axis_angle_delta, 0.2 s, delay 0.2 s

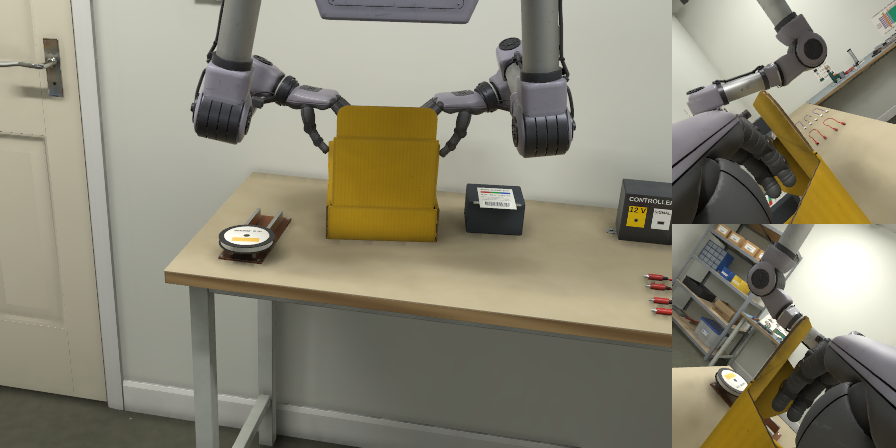R 276 -97 205, -14 48 -87, -22 84 50, 46, tips 15 11 124, 23 72 126, 5 73 125, -13 74 122, -33 73 109. L 275 91 204, -14 -48 -87, 22 84 -50, 46, tips 15 -12 124, 23 -73 125, 5 -72 125, -13 -73 122, -34 -74 110. Base. Camera -1486 43 777, 92 3 -40, 4 -100 3

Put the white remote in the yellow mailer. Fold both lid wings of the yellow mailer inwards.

right position: -1.4 -2.7 1.8; rotation: 0.80 0.06 -0.60 8.1; gripper: 3.2; thumb: 0.0 0.1 0.0; index: -0.2 -1.3 0.0; middle: 0.0 -1.4 0.0; ring: 0.1 -1.4 0.0; little: 0.2 -1.2 0.0
left position: -1.3 2.8 1.9; rotation: -0.78 0.08 0.62 7.9; gripper: 3.1; thumb: 0.1 -0.6 0.0; index: -0.1 1.1 0.0; middle: 0.0 0.9 0.0; ring: 0.1 1.2 0.0; little: 0.2 1.3 0.0
base: 0.0 0.0 0.0
